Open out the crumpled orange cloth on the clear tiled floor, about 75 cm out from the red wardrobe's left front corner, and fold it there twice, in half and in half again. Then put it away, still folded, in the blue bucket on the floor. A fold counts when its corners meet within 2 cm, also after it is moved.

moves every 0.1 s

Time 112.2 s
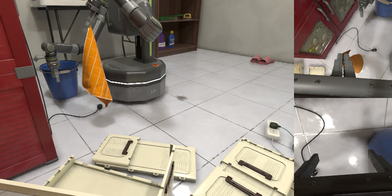C525 R345605551500600500439500579110e391561607 L427517502443582495537531588003e507519478

hold
hold
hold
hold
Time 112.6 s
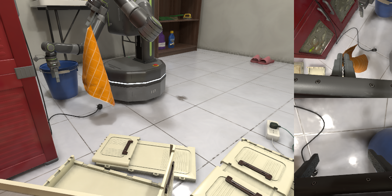C525 R345605551500600500439500579110e391561607 L427517502443582495537531588003e507519478

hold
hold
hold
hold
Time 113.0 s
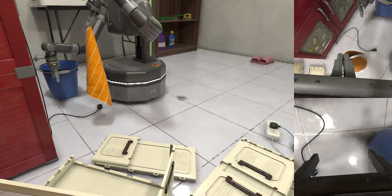C525 R345605551500600500439500579110e391561607 L427517502443582495537531588003e507519478

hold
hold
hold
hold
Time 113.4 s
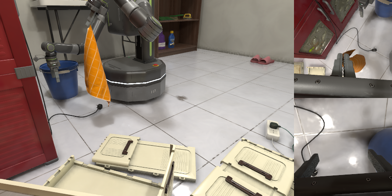C525 R345605551500600500439500579110e391561607 L427517502443582495537531588003e507519478

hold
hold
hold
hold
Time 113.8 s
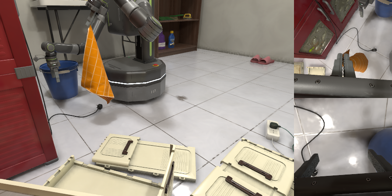C525 R345605551500600500439500579110e391561607 L427517502443582495537531588003e507519478

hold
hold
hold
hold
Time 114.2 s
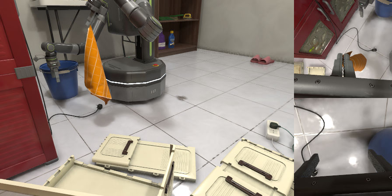C525 R345605551500600500439500579110e391561607 L427517502443582495537531588003e507519478

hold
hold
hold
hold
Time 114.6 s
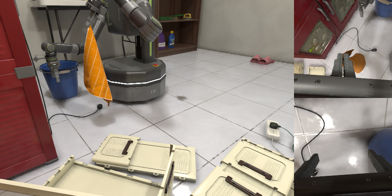C525 R345605551500600500439500579110e391561607 L427517502443582495537531588003e507519478

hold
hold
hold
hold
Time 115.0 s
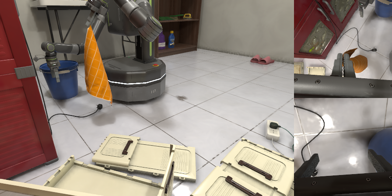C525 R345605551500600500439500579110e391561607 L427517502443582495537531588003e507519478

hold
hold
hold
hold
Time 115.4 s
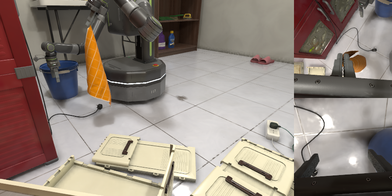C525 R345605551500600500439500579110e391561607 L427517502443582495537531588003e507519478

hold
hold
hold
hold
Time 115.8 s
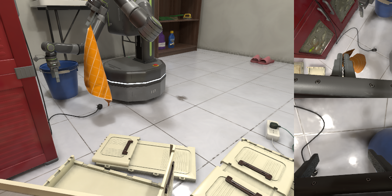C525 R345605551500600500439500579110e391561607 L427517502443582495537531588003e507519478

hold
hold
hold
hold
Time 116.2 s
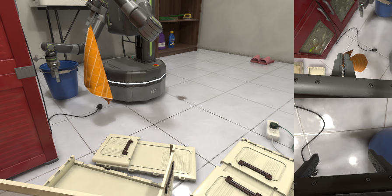C525 R345605551500600500439500579110e391561607 L427517502443582495537531588003e507519478

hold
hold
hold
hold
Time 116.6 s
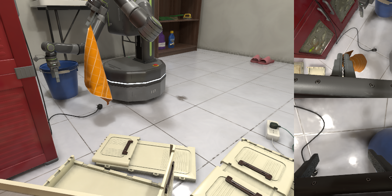C525 R345605551500600500439500579110e391561607 L427517502443582495537531588003e507519478

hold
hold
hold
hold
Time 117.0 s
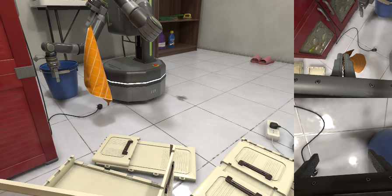C525 R345605551500600500439500579110e391561607 L427517502443582495537531588003e507519478

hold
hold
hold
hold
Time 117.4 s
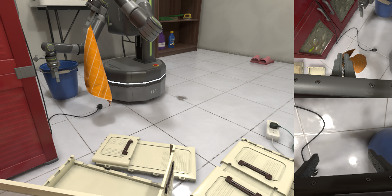C525 R345605551500600500439500579110e391561607 L427517502443582495537531588003e507519478

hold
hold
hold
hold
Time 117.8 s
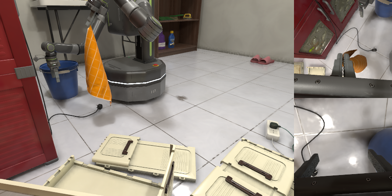C525 R345605551500600500439500579110e391561607 L427517502443582495537531588003e507519478

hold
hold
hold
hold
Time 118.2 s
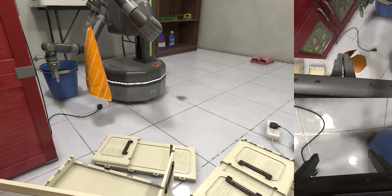C525 R345605551500600500439500579110e391561607 L427517502443582495537531588003e507519478

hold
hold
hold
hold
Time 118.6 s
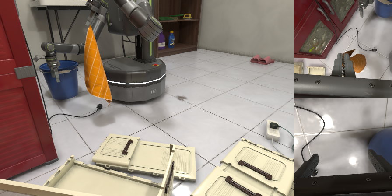C525 R345605551500600500439500579110e391561607 L427517502443582495537531588003e507519478

L509506503499499496500
L520514505499499490500
L530524506501500484500
L536531508504501481500
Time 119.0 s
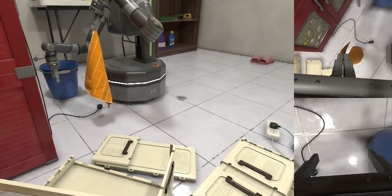C525 R345605551500600500439500579110e391561607 L435524504455589494540526588003e509520479

L535536511507503482500
L533539513509504484500
L533540513509503486500
L533540511508503487500
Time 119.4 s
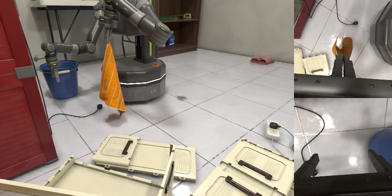C525 R345605551500600500439500579110e391561607 L450541509478597507548504588003e519526484

L534539509506502487500
L535538508505501488500
L537537506503501489500
L538535504501500489500
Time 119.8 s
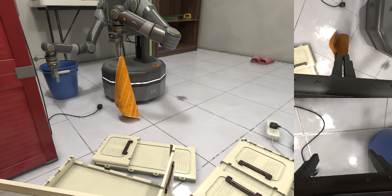C525 R345605551500600500439500579110e391561607 L465558512496599516550488586003e533532494

L540534503499500488500
L541532502498500488500
L543530501496500489500
L545527500495500489500
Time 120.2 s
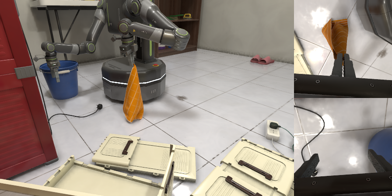C525 R345605551500600500439500579110e391561607 L483573513513598513547482587003e547534505

L546526501494501490500
L544528502494501492500
L542531504494501496500
L540533504495500500500
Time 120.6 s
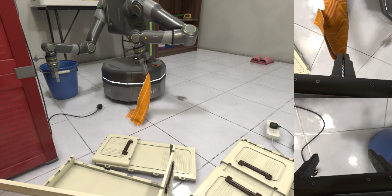C525 R345605551500600500439500579110e391561607 L503587514524597505546484588003e562530518

L538535504496501503500
L536537503497501505500
L536537504497500507500
L537537504498500508500
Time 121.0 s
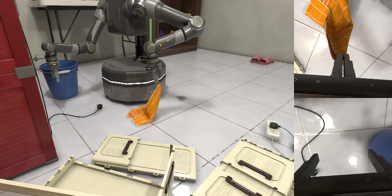C525 R345605551500600500439500579110e390561607 L517601515519598501547490588003e574520533

L538536503498500507500
L538535502498499506500
L536532502498498504500
L534529503498497503500
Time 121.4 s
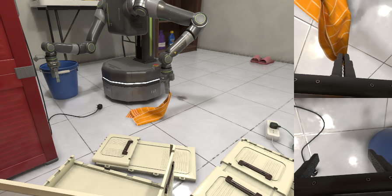C525 R345605551500600500439500579110e390561607 L536619516509600498546498589003e579517545

L533527502498497501500
L534526502498497499500
L534526502498496498500
L534525502498496497500
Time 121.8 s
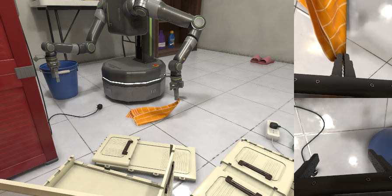C525 R345605551500600500439500579110e390561607 L551631517509599496542500591003e579521554

L534524501498496496500
L535523501499496495500
L536523501499496494500
L536522502498496493500
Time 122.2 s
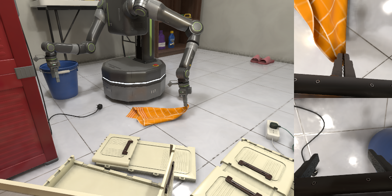C525 R345605551500600500439500579110e390561607 L567642518517599495536499593003e577529558

L534520501498496493500
L532517501499496493500
L531515501499496493500
L532513502499496492500
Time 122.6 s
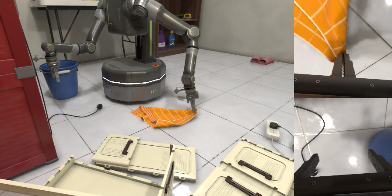C525 R345605551500600500439500579110e390561607 L579650518526597495531497595003e573536560

L532512501499495492500
L531512501498495492500
L528510501498496493500
L522508501499497494500
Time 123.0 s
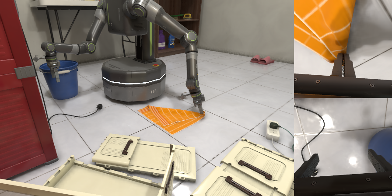C525 R345605551500600500439500579110e390561607 L593656519537593495524496597003e569542558

L512504501
hold
hold
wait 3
L500500499
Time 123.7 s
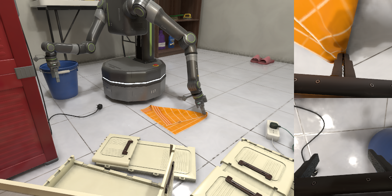C525 R345605551500600500439500579110e390561607 L598657519541591495522495597003e567544558

hold
hold
hold
L500499500499499500540
L500499500499499500540
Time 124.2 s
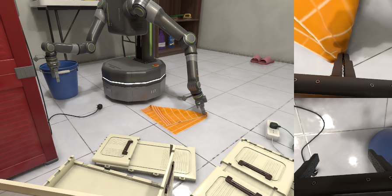C525 R345605551500600500439500579110e390561607 L598657519541591495522495597003e567544558

L500500500500500500540
L500500500500500500540
L500499500500500500540
L500499500500500500531
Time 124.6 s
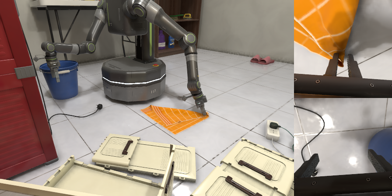C525 R345605551500600500439500579110e390561607 L598657519541591495522496598027e567544558

hold
hold
hold
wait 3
L499494500
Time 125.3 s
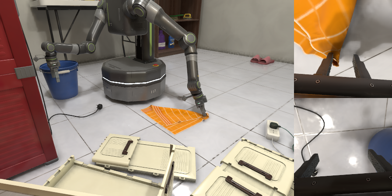C525 R345605551500600500439500579110e390561607 L598657519541591495522496598044e567544558

L497483500
L491473500
L482466499
L477470498499499502500
